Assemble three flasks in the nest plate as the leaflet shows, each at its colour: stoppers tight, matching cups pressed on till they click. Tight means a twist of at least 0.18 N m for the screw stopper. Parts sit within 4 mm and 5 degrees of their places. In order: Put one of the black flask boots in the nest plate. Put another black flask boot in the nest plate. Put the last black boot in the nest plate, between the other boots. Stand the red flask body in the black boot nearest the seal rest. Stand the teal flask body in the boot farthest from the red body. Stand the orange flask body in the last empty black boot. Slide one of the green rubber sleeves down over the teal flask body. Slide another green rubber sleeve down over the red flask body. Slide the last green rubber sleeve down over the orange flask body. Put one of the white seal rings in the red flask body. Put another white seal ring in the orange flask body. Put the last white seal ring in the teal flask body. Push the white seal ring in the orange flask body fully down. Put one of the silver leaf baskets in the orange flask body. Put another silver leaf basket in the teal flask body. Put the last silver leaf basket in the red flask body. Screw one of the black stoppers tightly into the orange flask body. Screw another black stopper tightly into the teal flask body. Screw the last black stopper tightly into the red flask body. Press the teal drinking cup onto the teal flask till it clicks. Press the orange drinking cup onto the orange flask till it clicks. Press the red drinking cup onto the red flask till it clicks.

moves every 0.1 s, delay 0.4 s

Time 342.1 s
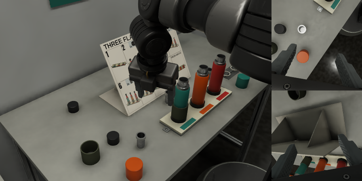C535 R535605556477590463570542559078e612526595 L513605394511596525591501459074e544530328

hold
B501500500
B509500500
B521500500
R498501500500500500500 B529500500
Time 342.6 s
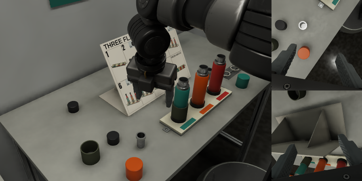C535 R535605556477590463570542558078e612526595 L513605394511596525591500459074e544530328

L495502502 B525500501
R497502501
hold
hold
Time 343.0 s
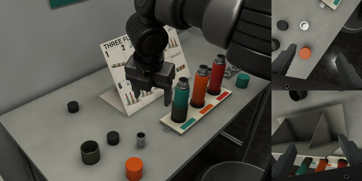C535 R532604557476590464569542558078e606526597 L509605395510596525591501459074e537530331

hold
hold
hold
hold
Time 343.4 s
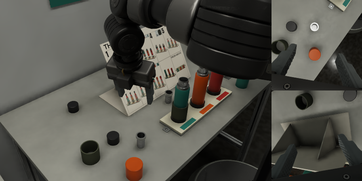C535 R524606559477590463570541559078e603526598 L502606397511596525591500459074e534530331

hold
hold
hold
hold
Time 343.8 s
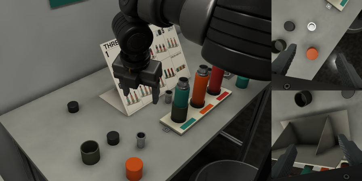C535 R525605559477590463570542559078e603527598 L502606397511596525591500459074e534530331

R493501489500490505500
R488499477501479512500
R484497468502470518500
R480496466503466522500
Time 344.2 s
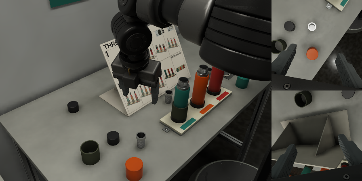C535 R526605559476590464569542559078e603526598 L504605397511596525591501459074e534530331

R476497468503464525500
R473498474504465526500e485505493
R471501481505466527500e484506493
R470505485505467528500e483510493
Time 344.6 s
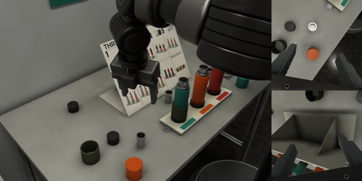C535 R521604550473586458541550576078e599528596 L503605397511596525591500459074e534530331

R470518490505469528500e481521495
R471531495505472526500e479536497
R474543500505478522500
R478550504504483518500
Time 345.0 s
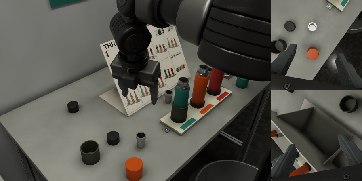C535 R510604540466578448481549585078e592530593 L503605397511596525591500459074e534530331

R481553506504486516500
R482552507503488515500
R482551507503488515500
R482551509504488515500e486546487
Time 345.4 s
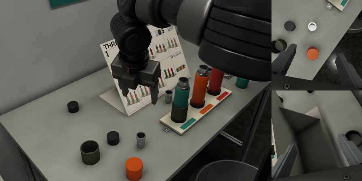C535 R499617538462570440439530573078e584544592 L503605397511596525591500459074e534530331

R484544508504490513500e488543487
R487535507503493510500e492535488
R493519505501496506500e495520492
R498507502
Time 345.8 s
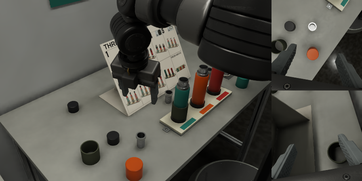C535 R491639541460565435420509559078e577561587 L503605397511596525591500459074e534530331

hold
hold
hold
R500512501500501500500
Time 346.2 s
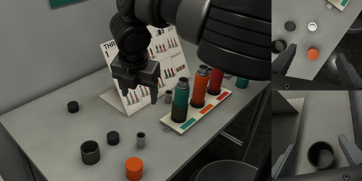C535 R487649542458562434415500553078e574571584 L503605397511596525591500459074e534530331

R500524501
R501533501
R500533500
R500529500
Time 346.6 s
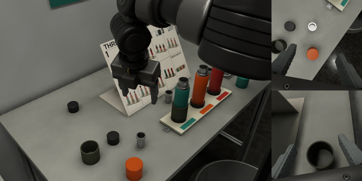C535 R487649543458562434415500553078e574572583 L503605397511596525591500459074e534530331

R500521500
R500511500
hold
hold
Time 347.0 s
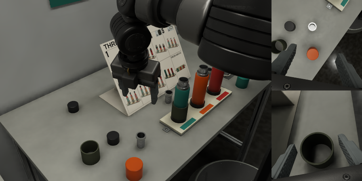C535 R487663543458562434416500554078e573582579 L503605397511596525591500459074e534530331

R501500500500500499460
R500500500500500499460
R500500500500500500460
R500500500501500500472
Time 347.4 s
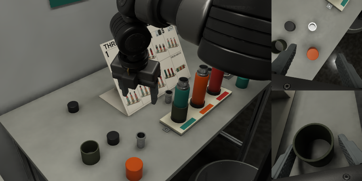C535 R487666543458562434416500554078e573585578 L503605397511596525591500459074e534530331

hold
R501501500500500500500
hold
hold
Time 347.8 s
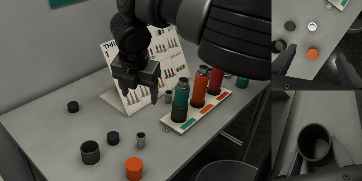C535 R487665543458562434416500554035e573584578 L503605397511596525591500459074e534530331

R501486499
R503469497
R504451496
R507445493
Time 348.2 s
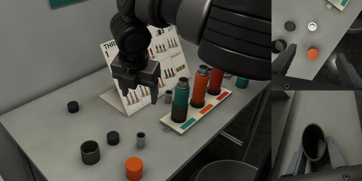C535 R487665543457562434416500554035e573584578 L503605397511596525591500459074e534530331

R507441493
R508442492
R508443492500501500500
R508442491
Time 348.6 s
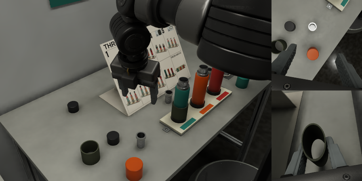C535 R489650541457562434416500554035e576571585 L503605397511596525591500459074e534530331

R508443491
R508442492e511462504
R508444492e511463502
R507445492
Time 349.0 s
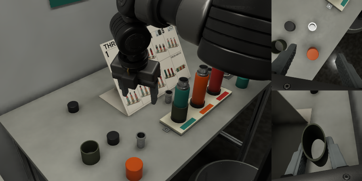C535 R492624538456562435417499555035e581555591 L503605397511596525591500459074e534530331

R506452492
R505461494
R504477497
hold
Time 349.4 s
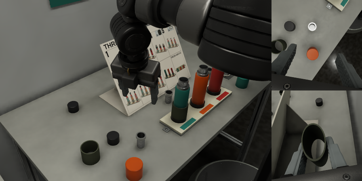C535 R495602534457562435417499555035e587540593 L503605397511596525591500459074e534530331

hold
R499501500
hold
hold
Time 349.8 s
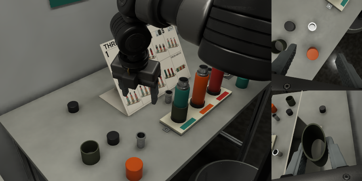C535 R497594533457562435417500555035e589534593 L503605397511596525591500459074e534530331

hold
B493500498
B481500496
B467500492
B455500489
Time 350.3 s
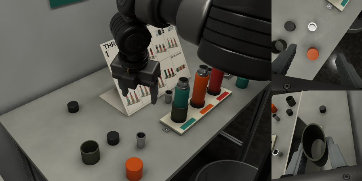C535 R496594533457562435417500555035e589534593 L503605397511596525591500459074e534530331

B445501486
B438501485
B434501484
B435501486
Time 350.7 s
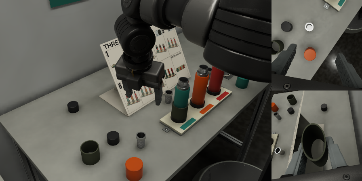C535 R505595532456563435417500556035e603534590 L510606396512596525591500458074e543530329

B437501485
B444501487
B453501489
B465500492
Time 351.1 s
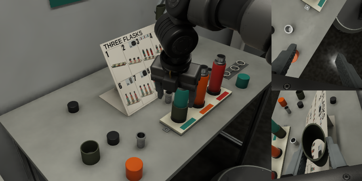C535 R534594529453562437420500560035e634534582 L533605393512596524589500454074e563530325

B479500496
hold
hold
hold
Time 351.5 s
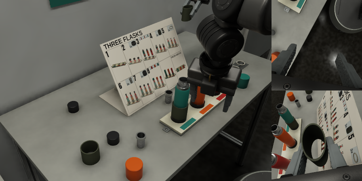C535 R559593525450562439422499563035e657534575 L552605389513596524587501451074e577530320

hold
hold
hold
hold
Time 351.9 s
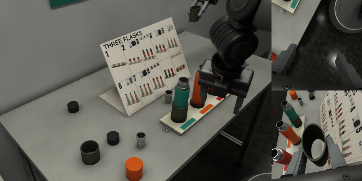C535 R561594524451562439422500563035e659534574 L554605388513596524587500450074e579530320

hold
hold
hold
hold
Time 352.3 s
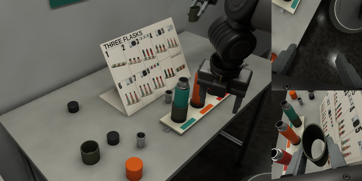C535 R561594524450562439422500563035e659534574 L555605388513596524587500450074e579530320

R508505490
R515511480
R523517469500501500500
R527518465
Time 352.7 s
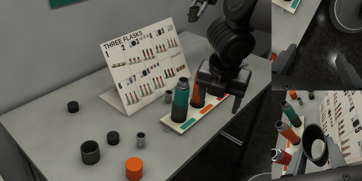C535 R561594524451562439422500563035e659534574 L554605388513596524587500450074e579530320

R530519462500501500500
R530520461499501500500
R529520462499501500500e497507500
R528520464
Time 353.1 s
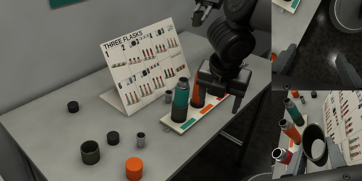C535 R569600514450562440423499564035e662536576 L554605388513596524587500450074e579530320

R525517468500501500500
R519513475
R511507486
hold
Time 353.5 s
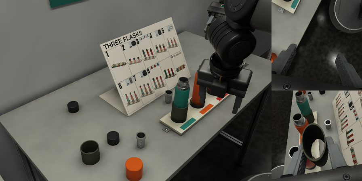C535 R579607501449562441424500565035e661540577 L554605388513596524587500450074e579530320

hold
hold
hold
R501502494
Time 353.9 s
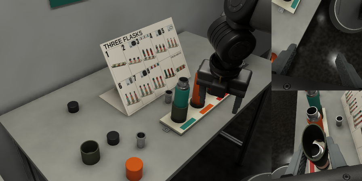C535 R586611492448562441425500566035e659542576 L554605388513596524587500450074e579530320

R501504489
R501505488
R500505491
R500507494
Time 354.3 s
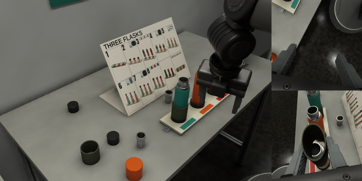C535 R585611492448562441425500566035e659542576 L554605388513596524587500450074e579530320

R500507496500500500511
R500506499
R500505500
R500506500
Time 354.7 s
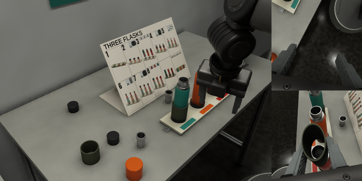C535 R586614488448562441425500566035e656544575 L554605388513596524587500450074e579530320

R501509500500500500504
R501512500
R500512500
R500513500e495506497
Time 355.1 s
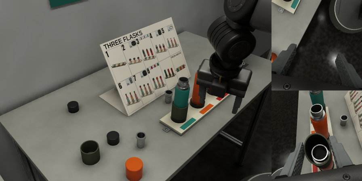C535 R586616487448562441425500566046e655546575 L554605388513596524587500450074e579530320

R501516501e495508497
R501521501e495511498
R500527501e495516499
R500536502501500497497
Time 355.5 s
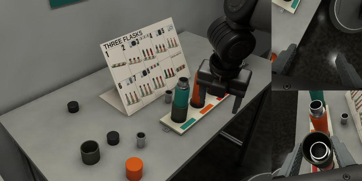C535 R586619487448561440425500566054e654549575 L555605388513596524587500450074e579530320

R498532500
R501533500
R502534500501500500509
R501536500
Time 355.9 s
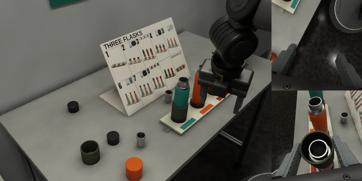C535 R586626487448561441425499566058e653554574 L555605388513596524587500450074e579530320

R500537501
R500536501500500500509e496526494
R501533500
R501525500
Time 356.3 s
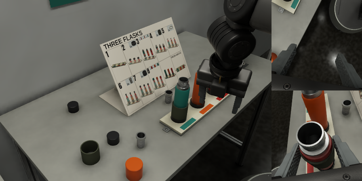C535 R586639487448562441425500566059e651565573 L555605388513596524587500450074e579530320

R501518500e502517498
R501514500e503514499
Re500508498
hold
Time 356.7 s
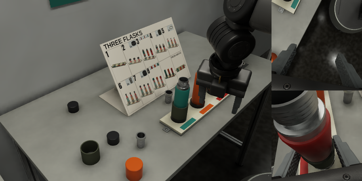C535 R585652487448561441425500566060e651574572 L554605388513596524587500450074e579530320

hold
hold
R500500500500500500500
hold
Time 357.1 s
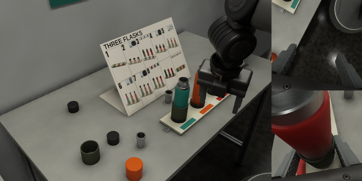C535 R586656487448561440424500566059e651578571 L555605388513596524587500450074e579530320

hold
hold
hold
hold
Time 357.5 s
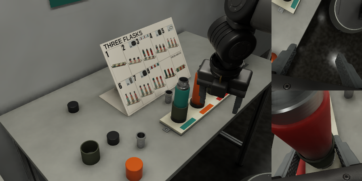C535 R586656487448561440425500566059e652578571 L554605388513596524587500450074e579530320

hold
hold
R500500500500500500515
hold
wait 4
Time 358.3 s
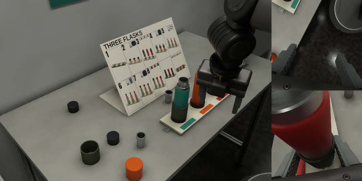C535 R586656487448561440424500566066e651578571 L554605388513596524587500450074e579530320

R500486500 L485507502500492502504
R500471500501500499500 L469515504500484505500
R500455500 L454523506501477507500
R500448500 L447526507503474509500e489521505
R500443501e504455506 L443528507505471509500
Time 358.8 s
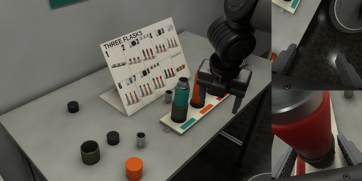C535 R586655487448562440424500566074e652577572 L553606388512596524588501453074e578531320

R503445504e507454505 L444527506506471509500
R509451514502500498500e516453508 L443526507507471509500
R517461526505500495500e525457510 L444526507509472508500
R525473539508500493500e534462513 L443526507511472508500
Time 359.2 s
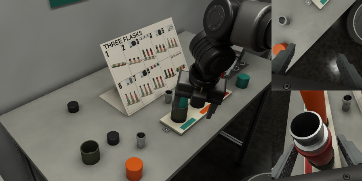C535 R586632488449562441425500566074e653562574 L530617391491595529599513491078e574538323

R529483546509500492500e538470513 L443525507512472508500
R531489548509500492500e540474512 L443525507513473508500
R532492550509500491500e540476509 L443527507515473508500
R531491549510499491500e539484509 L444525507517475508500
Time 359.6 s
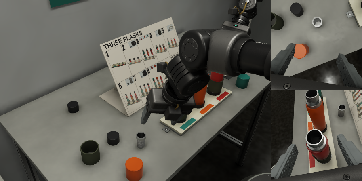C535 R592619497452568445425500566074e662545578 L511627394472591532595520525078e569546327

R531491550510499491500e539491509 L444525506518475507500
R532491549510500491500 L444524506519477507500
R532491550510500491500 L445524507520478507500
R532491550510500491500 L453521506518481506500
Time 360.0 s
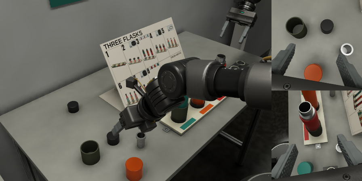C535 R604614516460579455425500566074e679536583 L488637397452581535577519561078e564557334

R531490549510500491500e528499503 L463516505515485505500
R532490549510500491500e525499502 L478508503509491504500
R532490549509500491500e522496500 L491503501
R528491543508500492500
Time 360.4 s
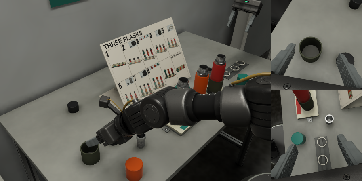C535 R618610538470590467425499566074e693533585 L465647400435566537552503585078e561572345

R522494533507500493500
R512497519
R505499508
L500501500
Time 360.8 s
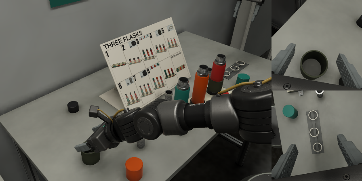C535 R629606554479595476425500566074e703532585 L461648400431562537547500588078e560577349

hold
hold
L501511501
L501523502500501500500
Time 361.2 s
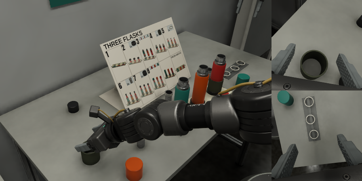C535 R632605559483596480425500566074e704532585 L461649400431562537547500588078e560577349

L502534502
L500534501
L501530500
R500500500 L500521500
L500511499
